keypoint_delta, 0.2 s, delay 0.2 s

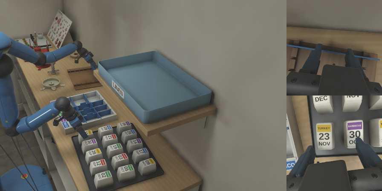R -281 1032 1221, 34 92 20, 50 0 -87, 94. L -327 1042 2040, 52 82 23, 40 0 -92, 55. Base. Camera 1141, 3 54 84, 100 -6 0

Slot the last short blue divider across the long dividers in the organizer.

R500500500 L500502500
